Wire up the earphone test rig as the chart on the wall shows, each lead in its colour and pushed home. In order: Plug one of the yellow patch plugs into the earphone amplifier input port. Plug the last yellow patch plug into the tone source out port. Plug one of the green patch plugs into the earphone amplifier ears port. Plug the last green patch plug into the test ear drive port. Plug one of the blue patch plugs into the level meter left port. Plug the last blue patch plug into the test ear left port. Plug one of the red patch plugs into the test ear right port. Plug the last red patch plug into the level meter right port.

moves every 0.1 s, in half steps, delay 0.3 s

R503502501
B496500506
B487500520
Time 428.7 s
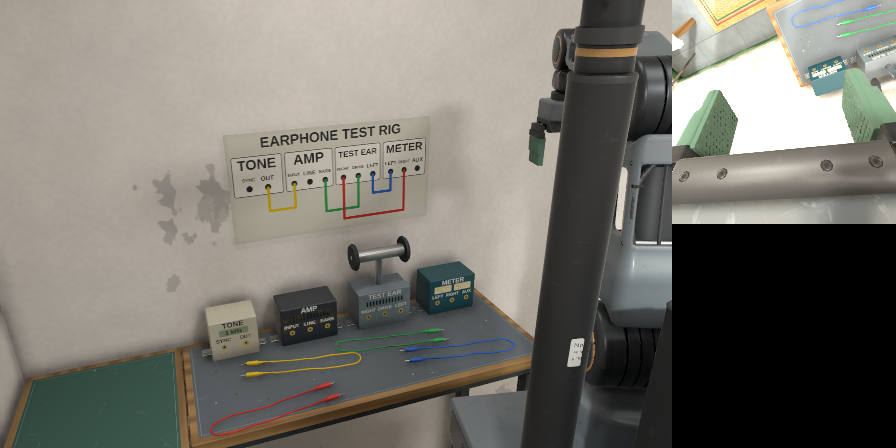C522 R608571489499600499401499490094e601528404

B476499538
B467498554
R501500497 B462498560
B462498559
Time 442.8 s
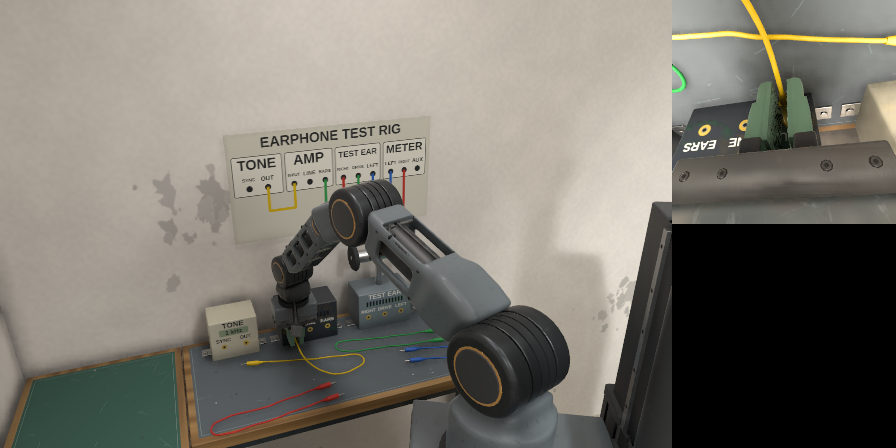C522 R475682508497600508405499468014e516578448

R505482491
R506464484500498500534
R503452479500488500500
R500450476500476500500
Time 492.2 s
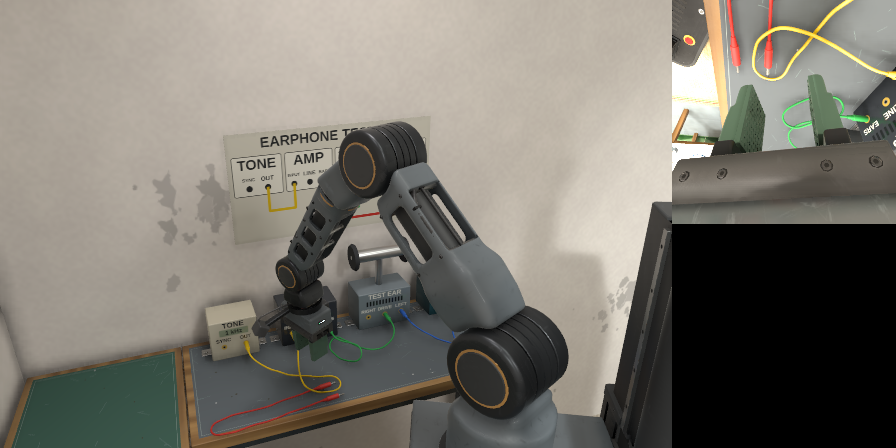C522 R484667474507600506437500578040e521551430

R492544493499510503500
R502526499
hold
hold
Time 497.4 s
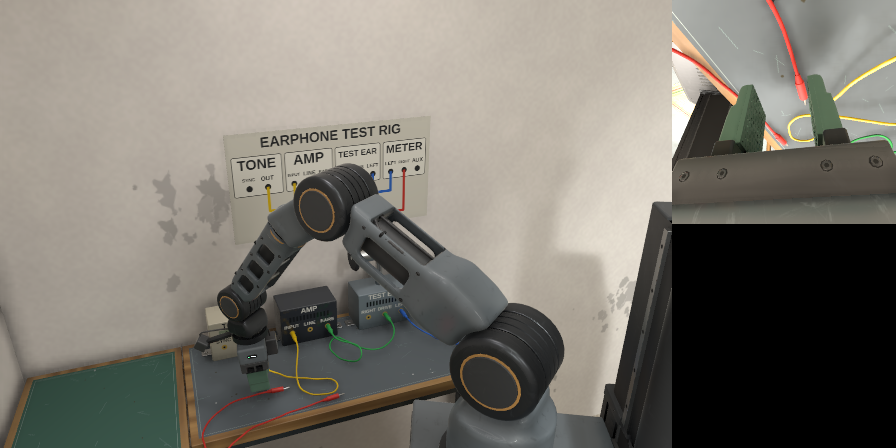C522 R461678467509600501485500599040e504566430

hold
R505512506500496500479
R509524514498494501500
R508540518498490501500
R507548515500488500500
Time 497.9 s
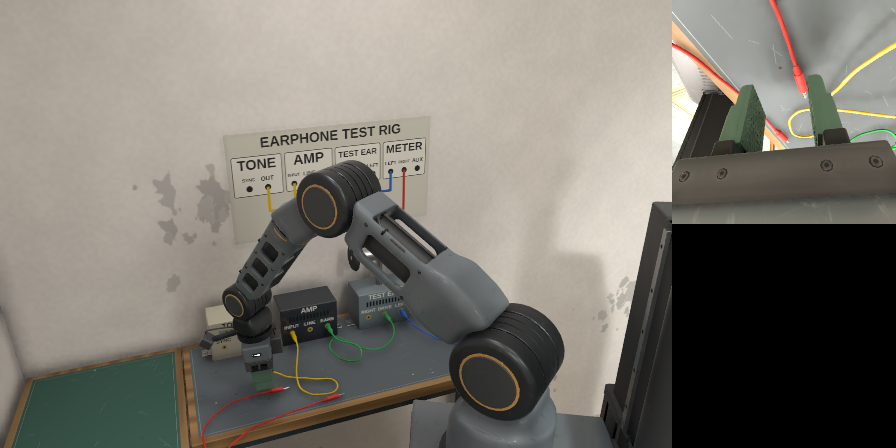C522 R463678468509600501486500599040e505565430

R506542508
R503528503501498502500
R502516499
hold
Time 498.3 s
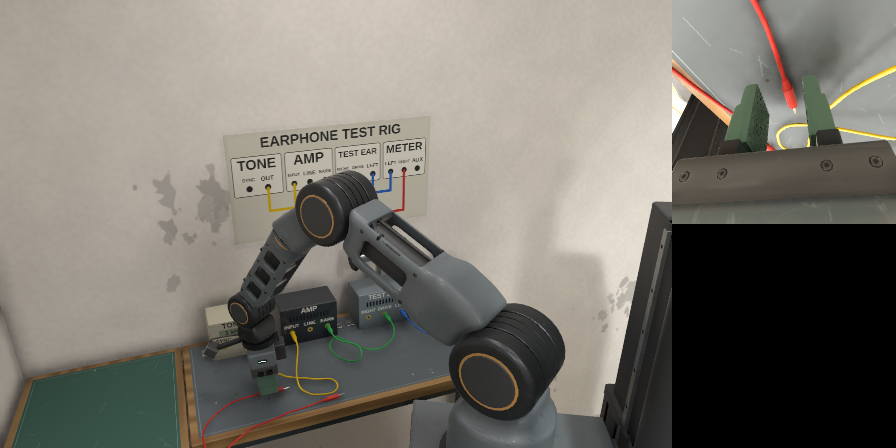C522 R464685471509600501479501598028e504571433

hold
R502504499500500500481
hold
hold
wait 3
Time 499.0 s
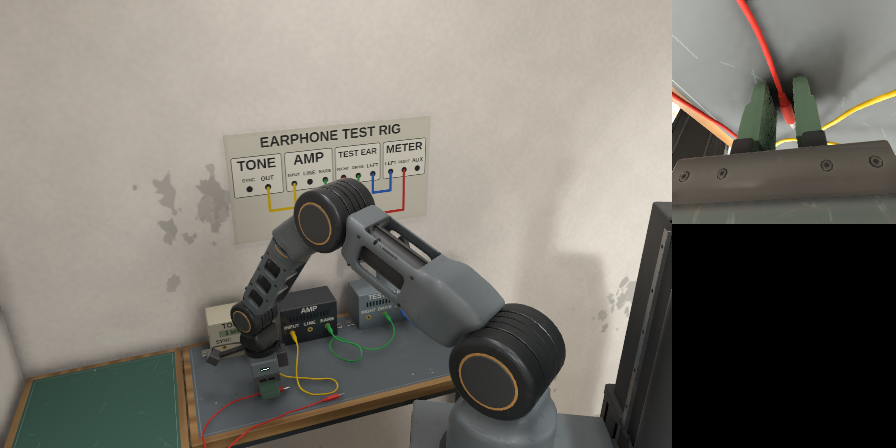C522 R464689471508600501478501598019e503573434

hold
hold
R502484499
R504464500500498500500
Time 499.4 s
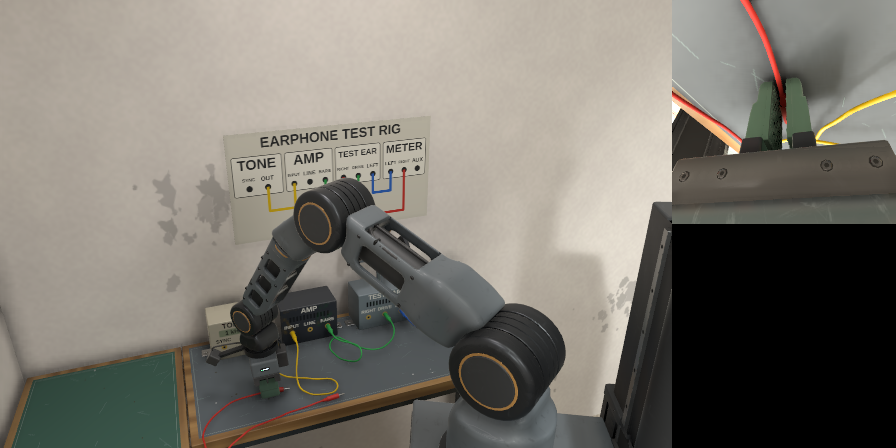C522 R464689471508600501478501598008e503573434

R513440500500492500500
R522432501500484500500
R523444502500478500500
R527464505499474498500
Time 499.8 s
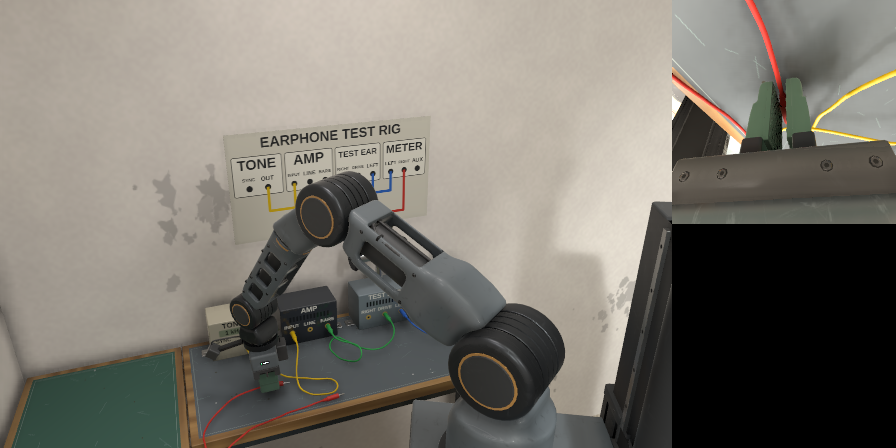C522 R464685471508600501478501597008e505570434

R538474511499464498500
R555478519500454500500
R578484530501448502500
R596490541500444500500
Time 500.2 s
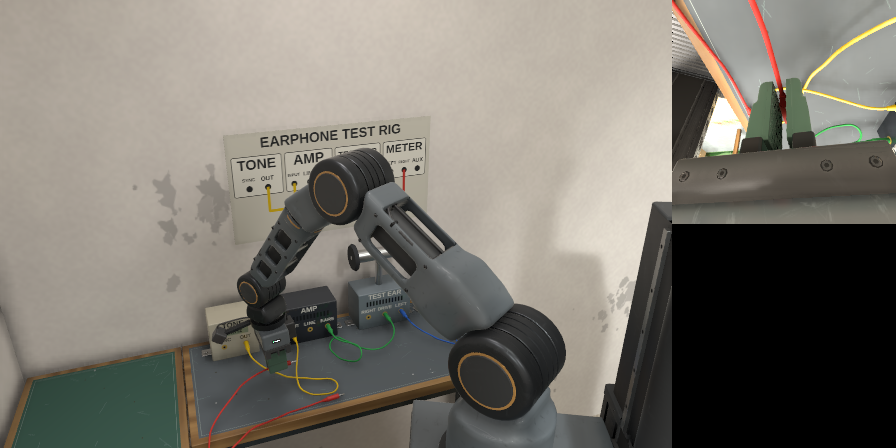C522 R469673472508600502463501593008e510561431

R604494549500440500500
R602500550500438500500
R601502550500440500500
R600502555502440499500
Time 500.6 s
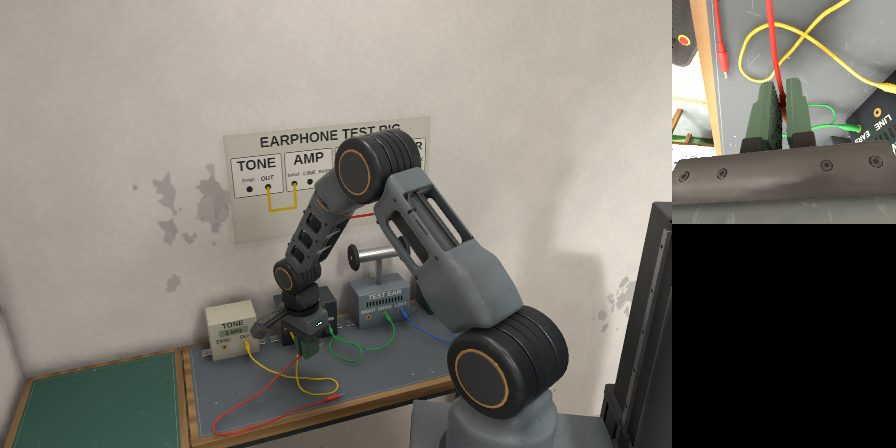C522 R488669480505600505427500568008e520554433

R594502560502438499500
R579502561499440498500
R557504553499448498500
R538506544502458499500
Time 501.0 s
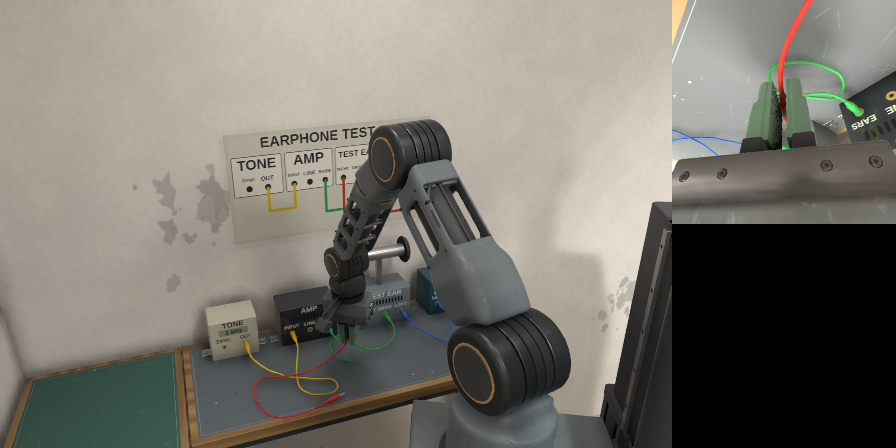C522 R507669490502600507406499534008e532552438

R527508545502460499500
R524516551500462500500
R519538560500466500500
R510554559500474500500
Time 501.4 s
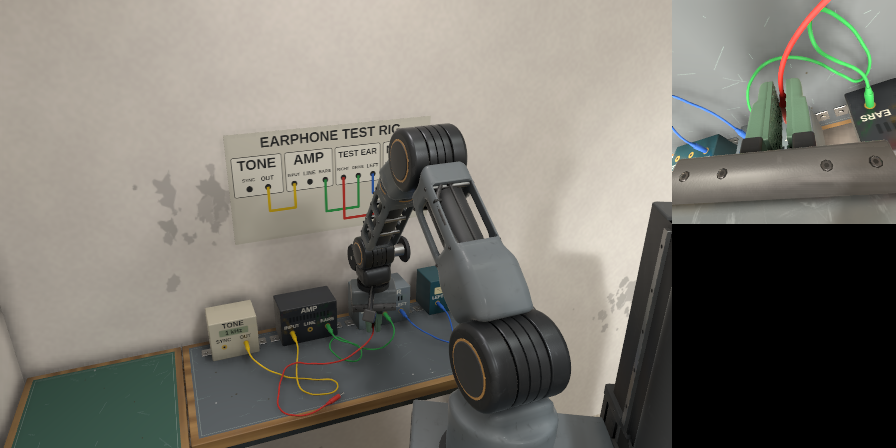C522 R521670503499600508400500492008e539555444

R500552547500484500500
R496538529
R499520512
hold
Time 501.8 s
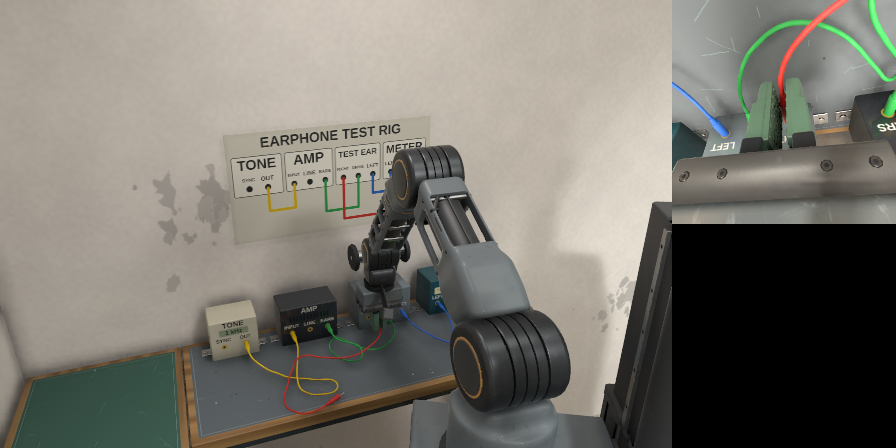C522 R524677514497600506404499471008e541565453

hold
hold
hold
R499500503
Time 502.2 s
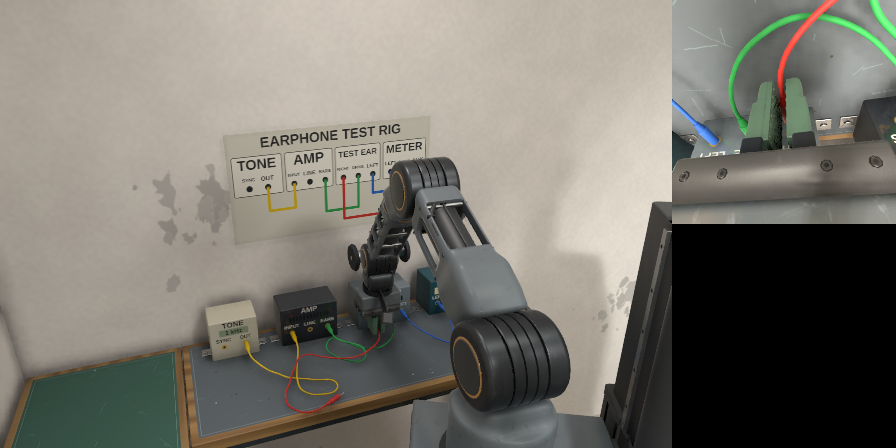C522 R523682518497600506405499468008e540571456

R498498505
R500500504503500501500
R500500504
R499500507500500500500
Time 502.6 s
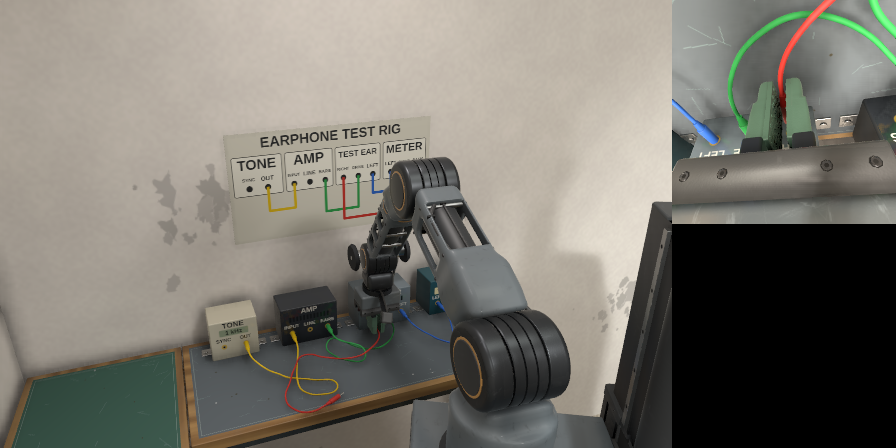C522 R523682518497600507405499469008e540571456

R498502510
R498502510
R498500510
R497500512
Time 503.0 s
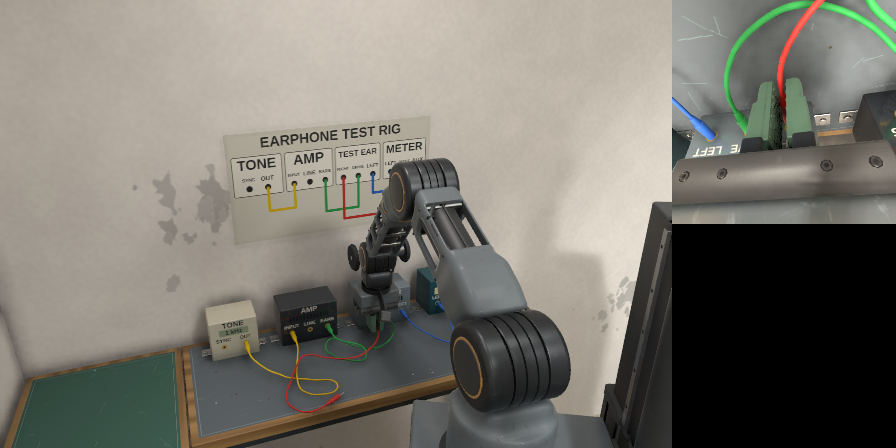C522 R522682520497600507405500469008e540571456

R495500513503500501500
R495500513505500502500
R494498516
R495498518505500502500
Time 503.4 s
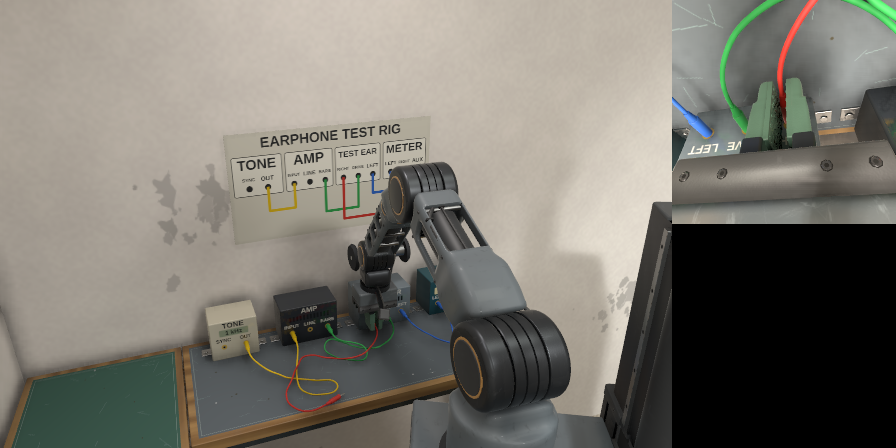C522 R522682521497600507405500469008e540573457

R495498518
hold
hold
R497498508
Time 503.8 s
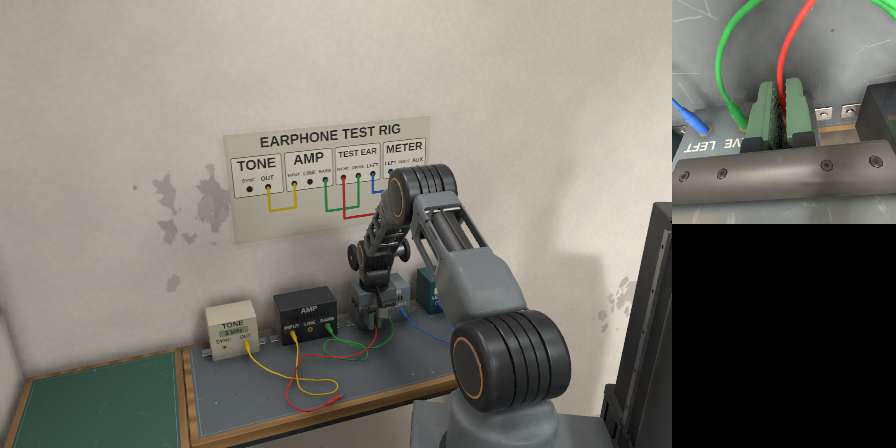C522 R521682523497600508405500469008e540574457

R500500500503500501511
R500500500500500500500
hold
hold
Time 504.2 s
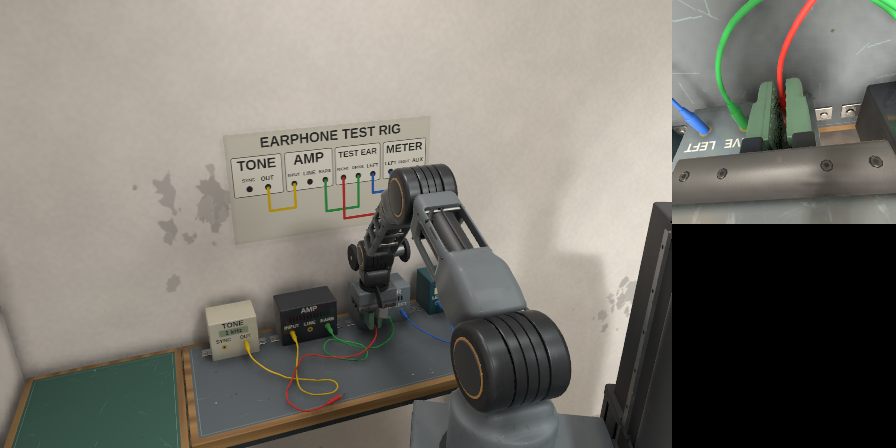C522 R521682523497600508405500469008e540574457

hold
hold
R503498497
R505482491
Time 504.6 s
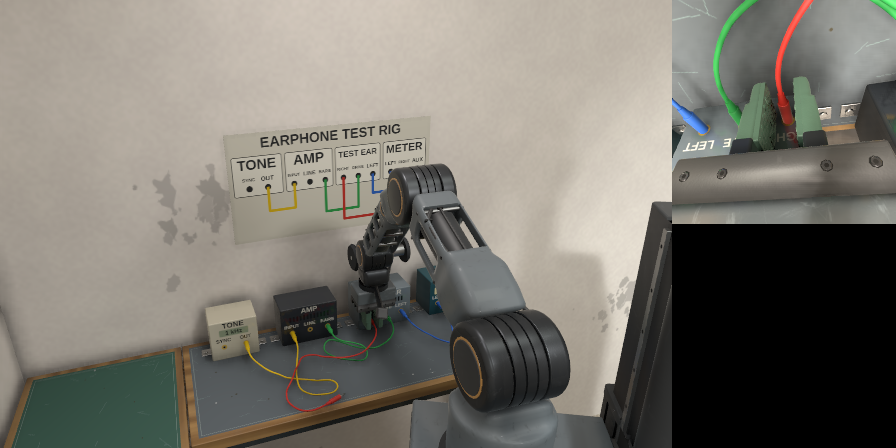C522 R521682523497600508405500469019e539574457

R505464482500502500521
R501444460500514500500
R493436437500528500500
R474446415500544500500
R458468400498558501500
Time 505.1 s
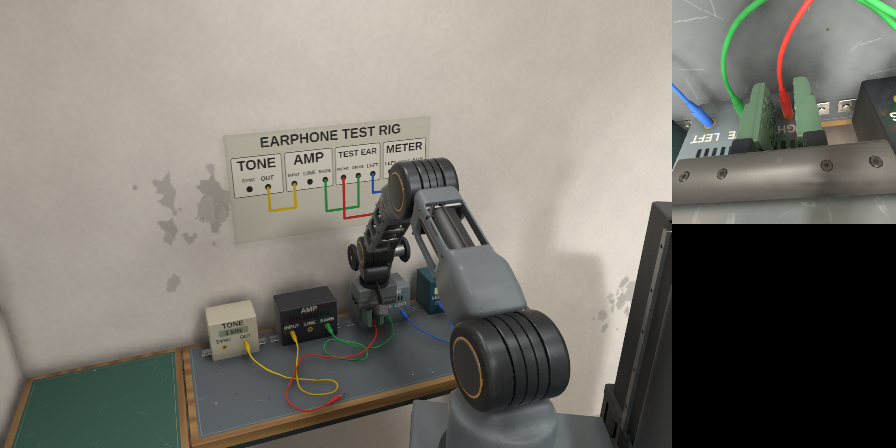C522 R521678521497600508405500470019e540570455

R449486394498562501500
R445496391500562500500
R443502392501562502500
R444504394499560503500
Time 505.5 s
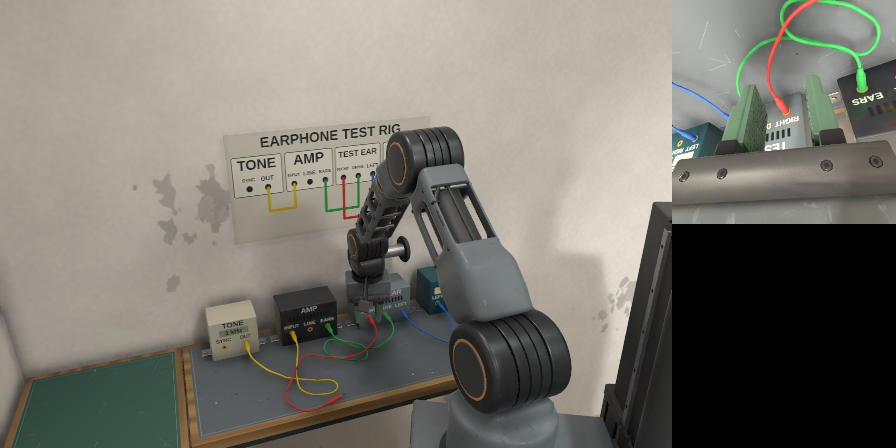C522 R516666504500600508400500500040e537555444

R443506392498558501500
R444510394498556501500
R452522410498554501500
R463536429498550501500
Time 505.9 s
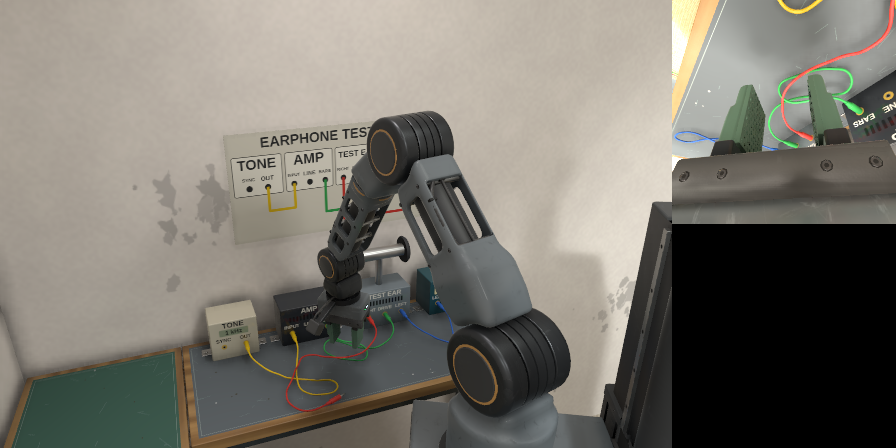C522 R503666481504600508411500545040e530548432

R479544459498532501500
R492542484500516500500
R500526496
hold
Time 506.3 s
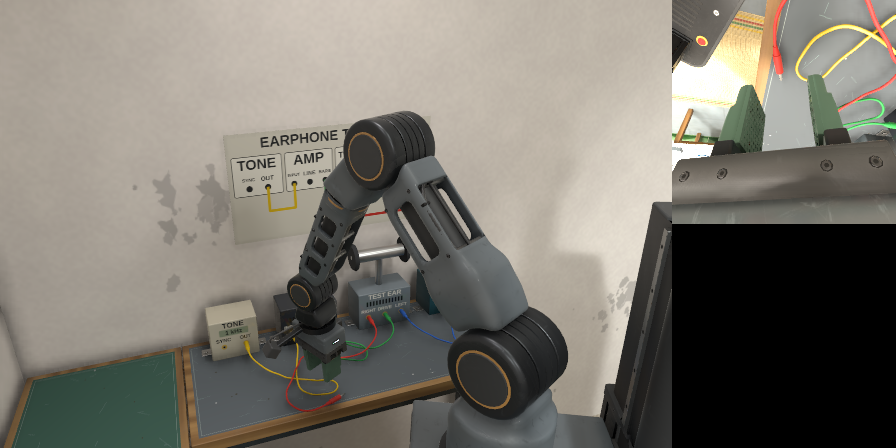C522 R493670461507600505436500576040e522547425

hold
hold
R511504510498500501475
R521508517499498503500
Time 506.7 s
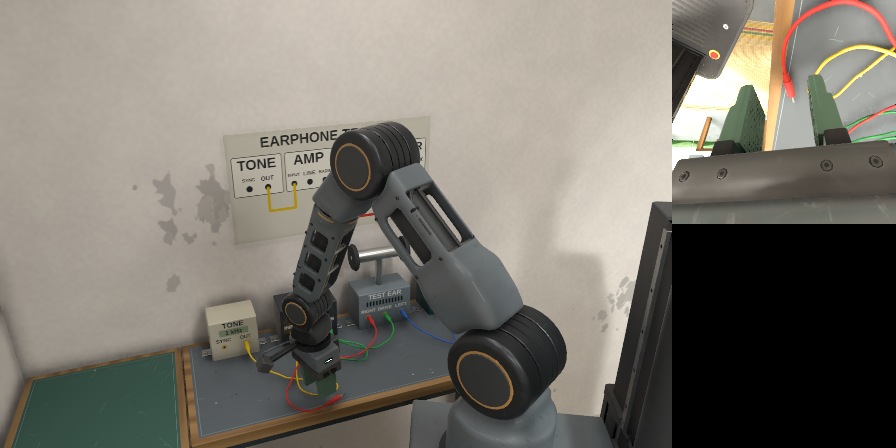C522 R491676459508600505441500581040e518551427

R524520518
R519534513500498500500
R510546508
R503550503500498500500
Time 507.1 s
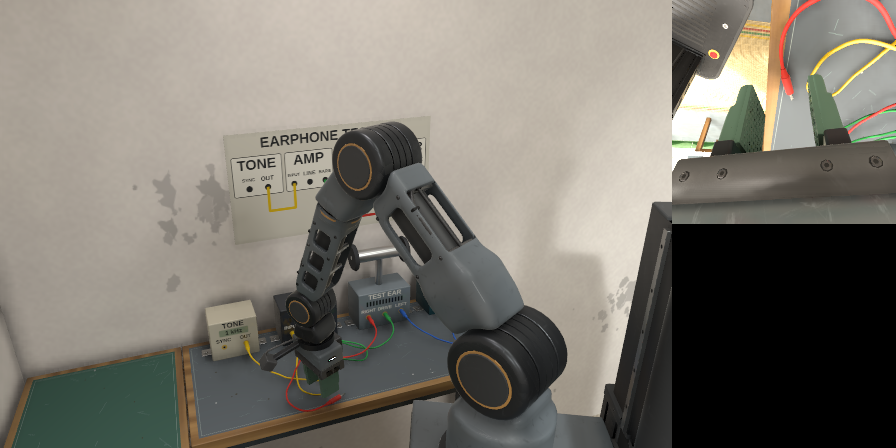C522 R493676461507600504441500581040e519551428

R502542499
R502530499
hold
R502504499
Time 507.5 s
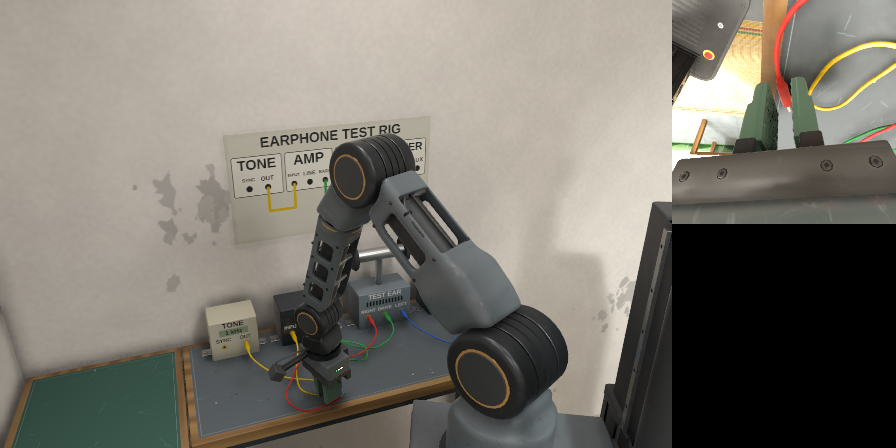C522 R496685463507600504440501580015e517557434

hold
R502504499500498500485
hold
R502502499500500500500
hold
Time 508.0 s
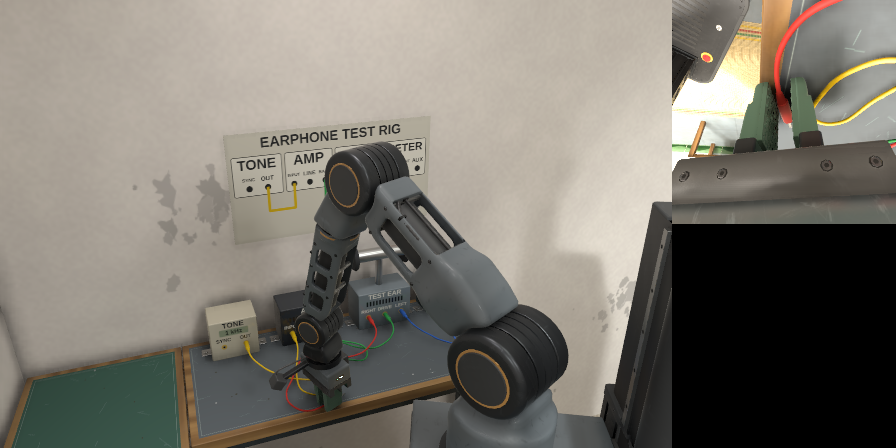C522 R496689463506600504440500580015e516560435

hold
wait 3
R501484502
R503462503
R514436507500494500500
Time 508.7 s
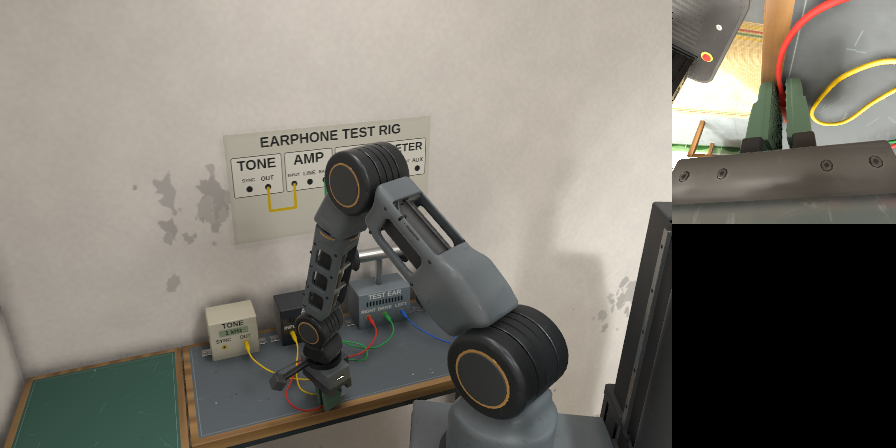C522 R496689462507600504439501579008e516560435

R527420516500484500500
R549430535500472500500
R569450554500464500500
R584476567500462500500
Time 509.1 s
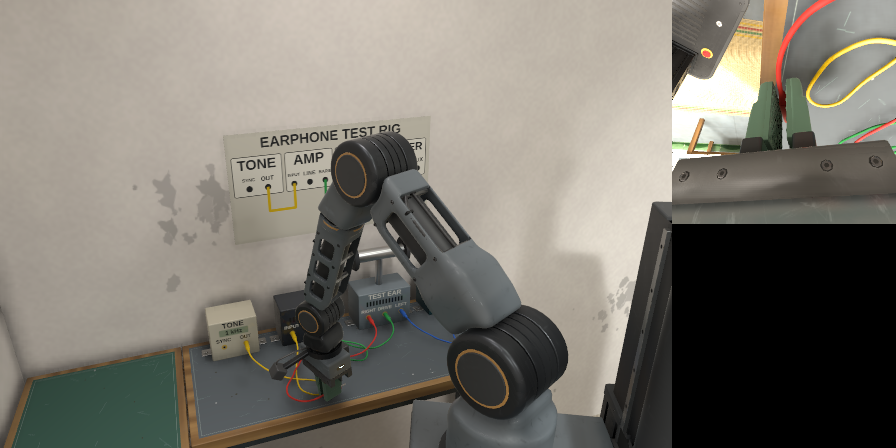C522 R497681463506600505438500578008e520554432

R591494573500462500500
R593504572502462499500
R593504572502464499500
R594504573502464499500
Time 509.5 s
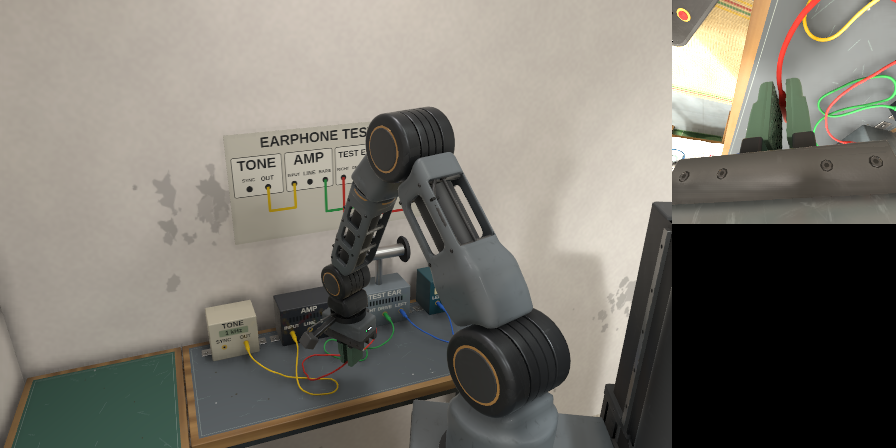C522 R510669474504600506421500561008e532546431

R594504573499462498500
R594504573499462498500
R592504574502464499500
R594504573502464499500
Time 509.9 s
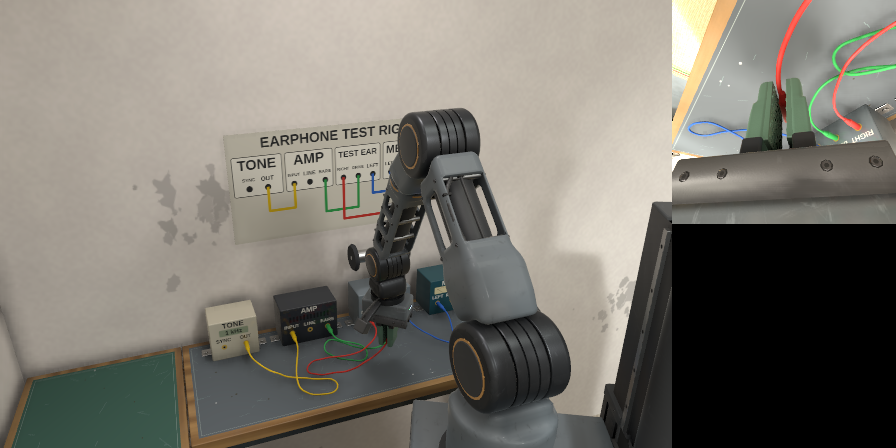C522 R530669490502600507407499537008e543549439

R593504572500464500500
R593504572500464500500
R592506574502464499500
R587510574502464499500
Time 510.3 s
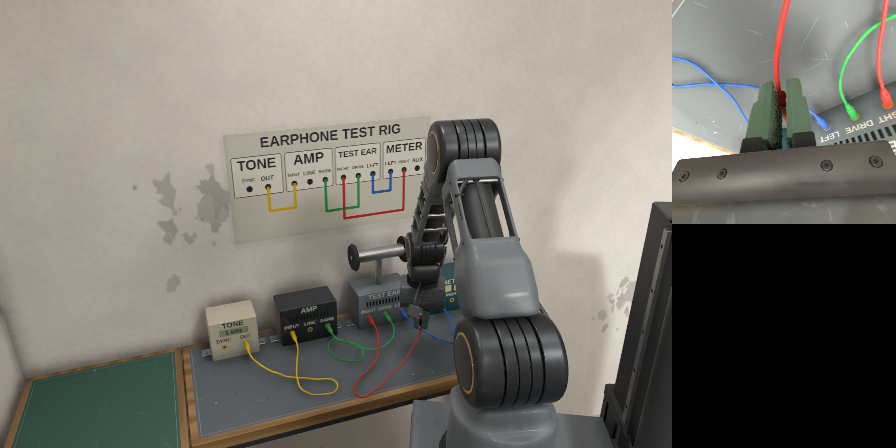C522 R547669504500600507401499514008e554554447

R581520575500466500500
R560538573500474500500
R537552566502482499500
R516552548502490499500
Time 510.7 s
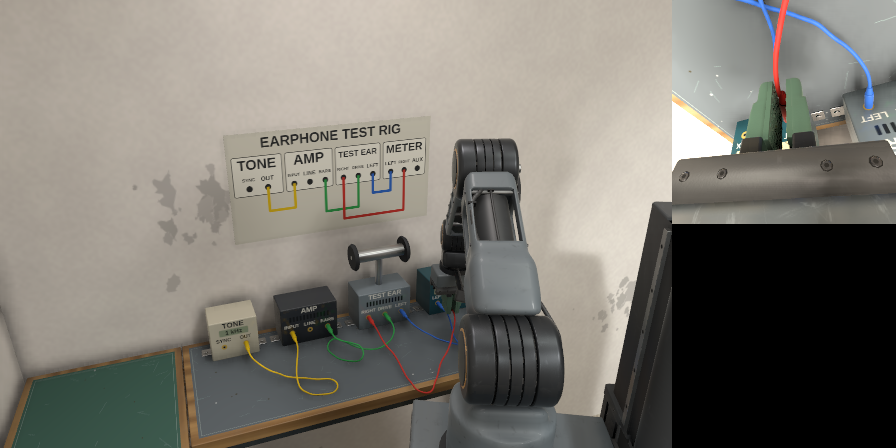C522 R570671522497600507401498483008e565564454

R500540529502496499500
R495522513
hold
hold
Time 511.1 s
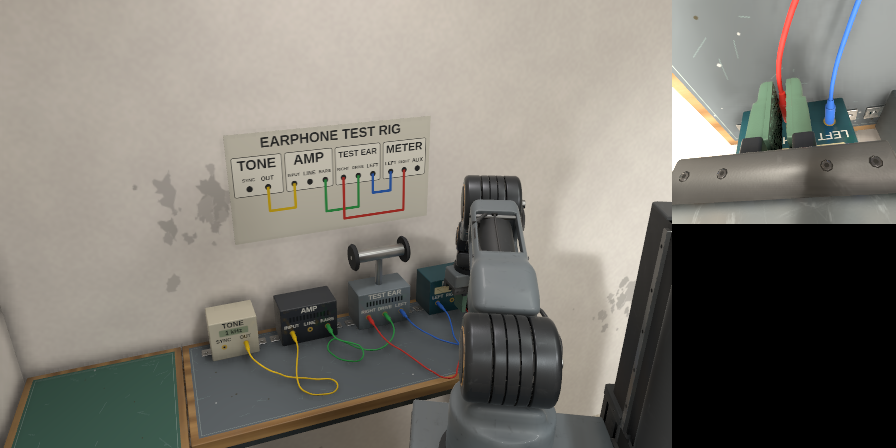C522 R579680535496600506405498469008e570582462

hold
R500500500
R501496502
hold
R501498502
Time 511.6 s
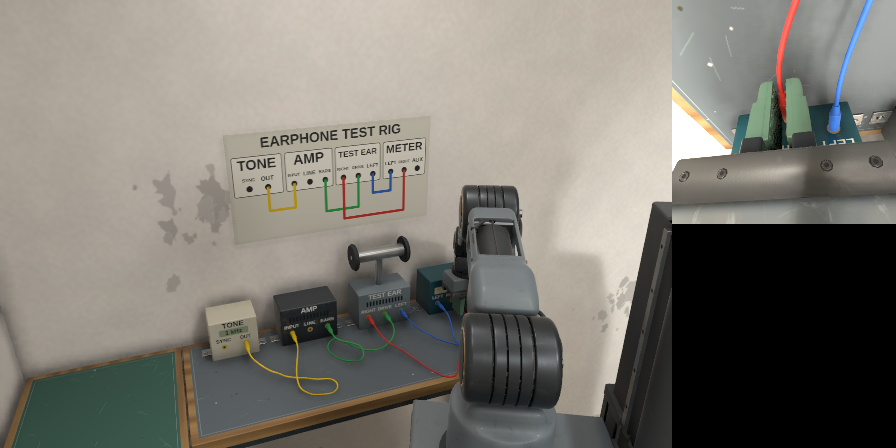C522 R578683537496600507405499468008e570586463

R501502502
R501502502
R500502504
R499502507
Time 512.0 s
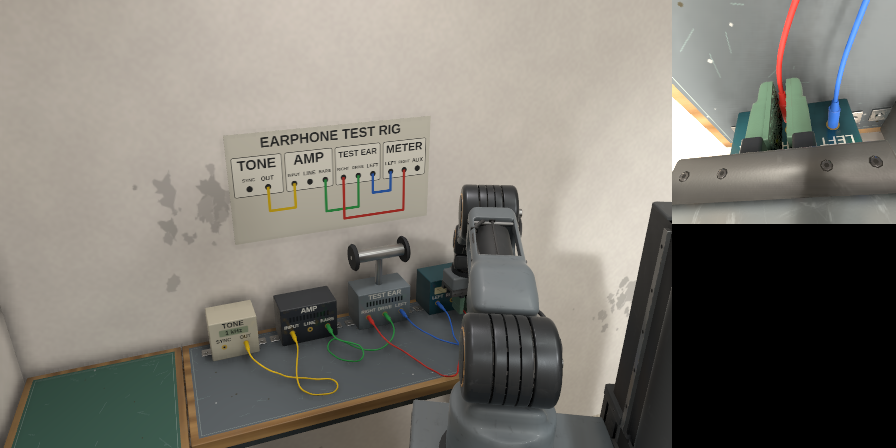C522 R578682537496600507405499468008e569585463

R498502510
R498500510
R499500512
R496500515
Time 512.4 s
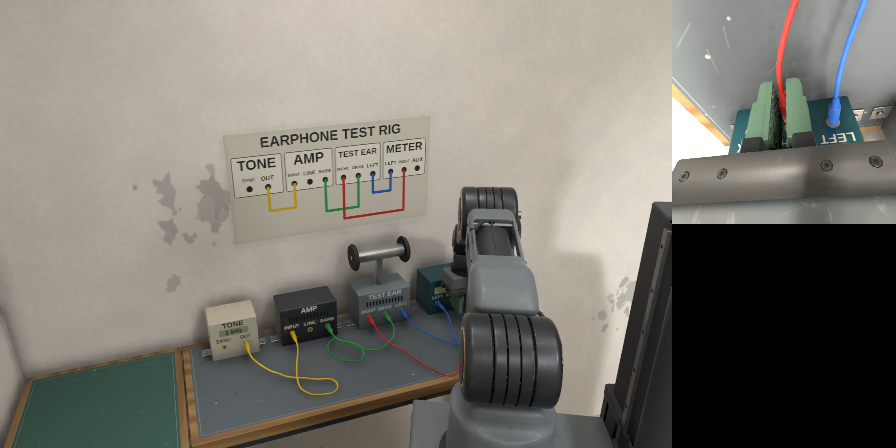C522 R578682538496600507405499468008e569587463

R497500517504502500500
R496500515
R496500520507500501500
R493500523
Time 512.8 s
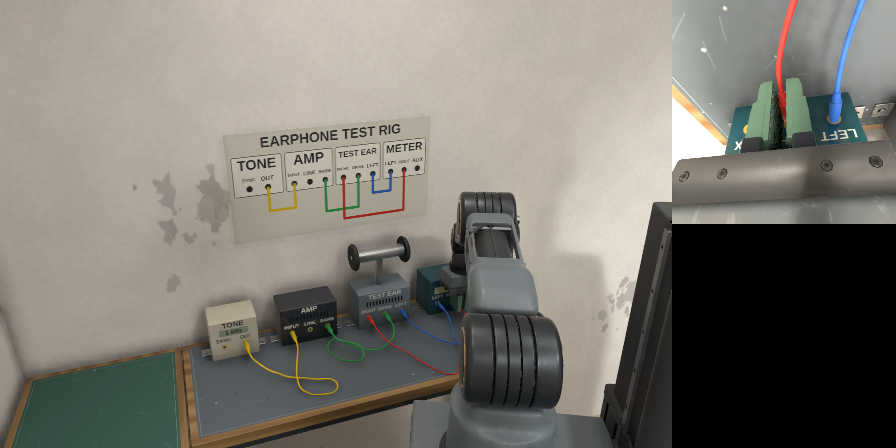C522 R577682540496600506405498468008e569589464

R501504502500500500500
R503502497
hold
hold
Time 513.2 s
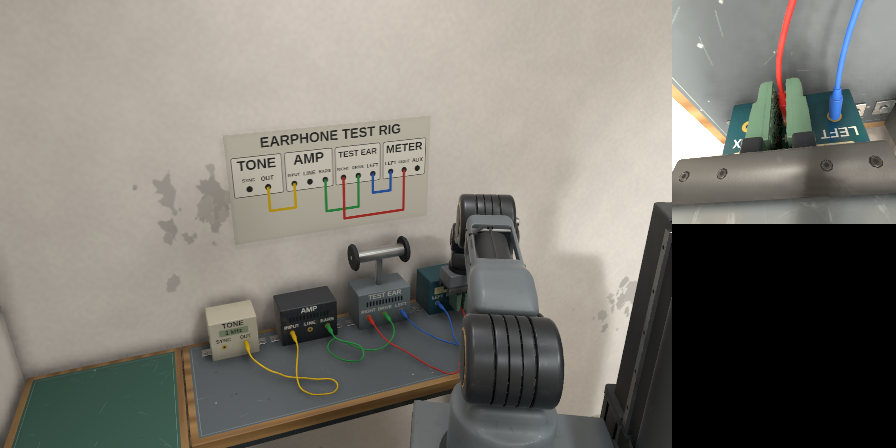C522 R577682541496600507405499469008e569591464

hold
R504502494
R504500494500500500500
R503500497
R502500499500500500511
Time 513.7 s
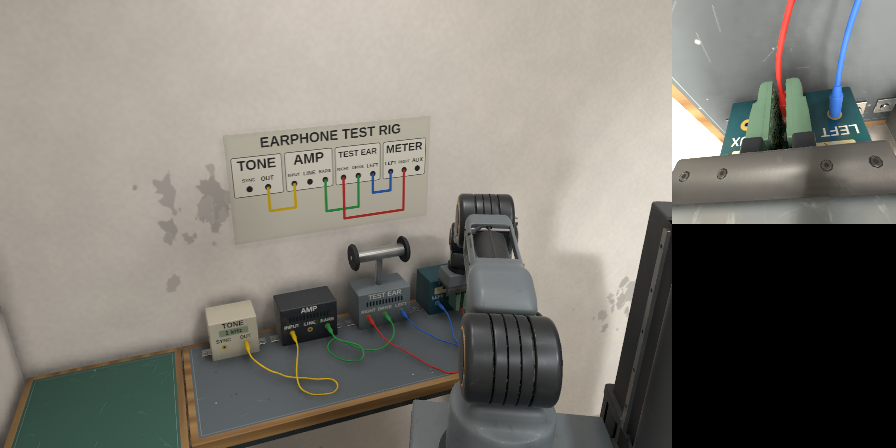C522 R577682542497600507405499469008e569590464

hold
hold
R502500499503500501500
hold
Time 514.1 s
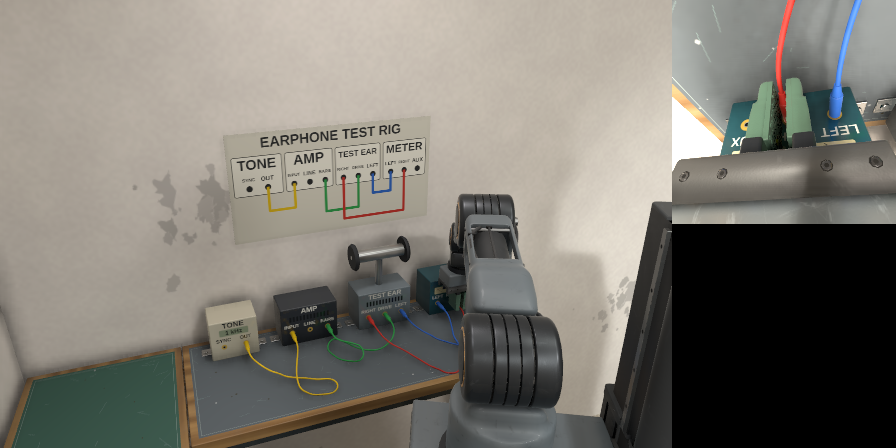C522 R577682542497600507405499469008e569590464

hold
R500500500
R502486495
R504468485500500500540
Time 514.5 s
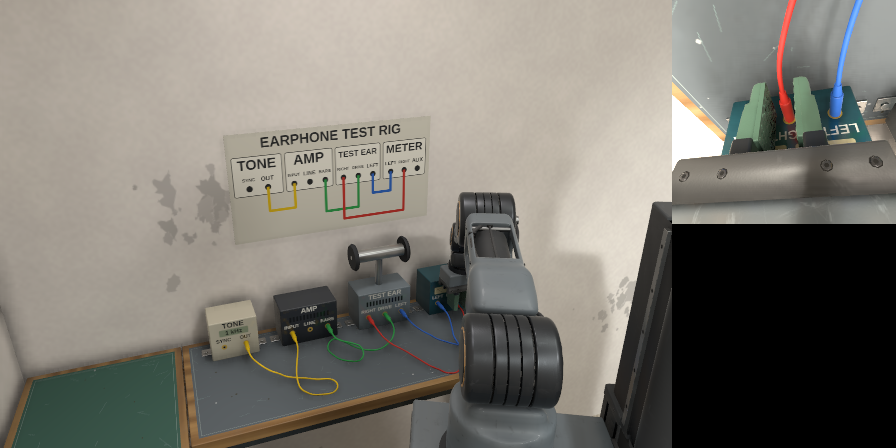C522 R577682541496600509405499469019e569589464

R505442469
R501420451
R488412431
R474420415
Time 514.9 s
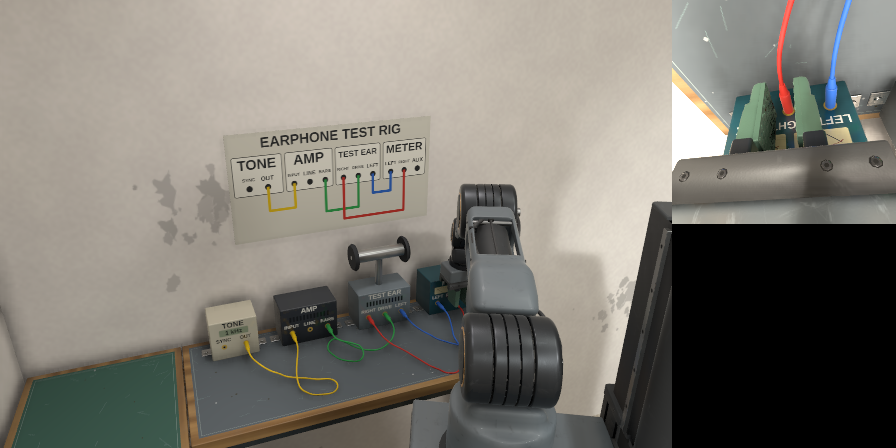C522 R577677539496600509405499469019e569585463

R469430409
R471436410
R483448426
R497464451
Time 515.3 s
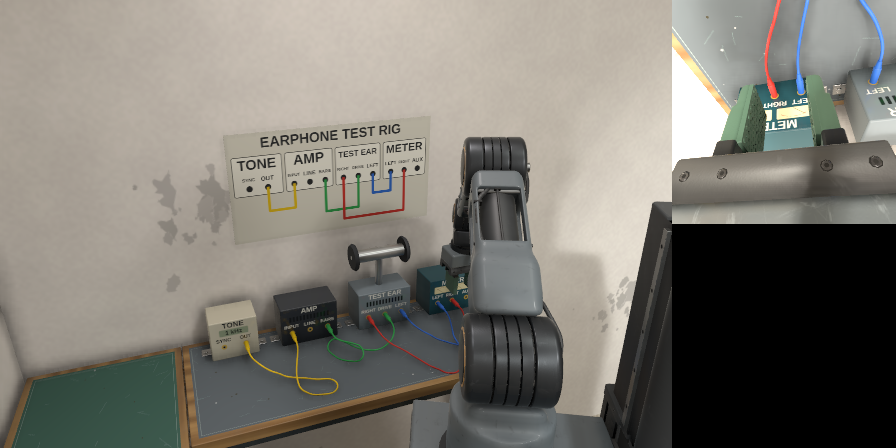C522 R573658524497600509405500469042e567562452

R503480474
hold
hold
hold
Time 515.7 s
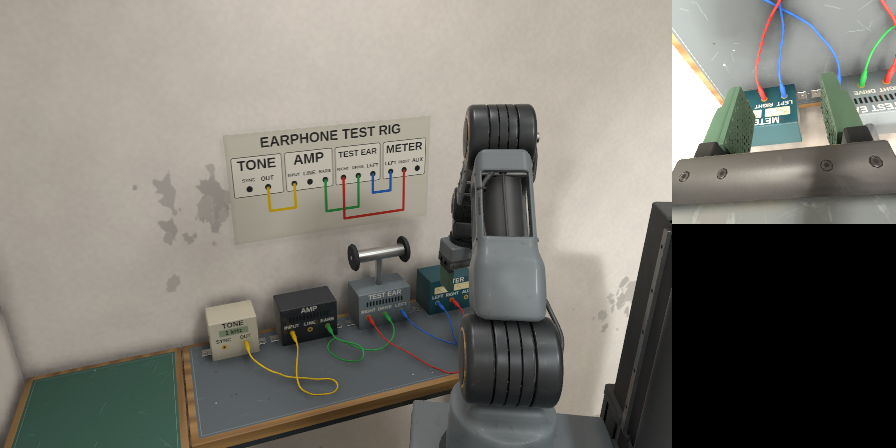C522 R570648511497600509405500469059e564547439

hold
R504502498
hold
hold
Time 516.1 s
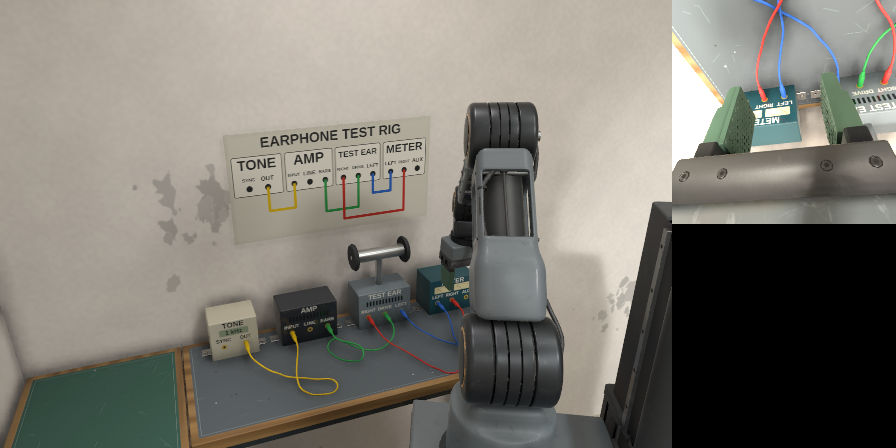C522 R570647510496600509405499469059e564546438

hold
hold
hold
hold
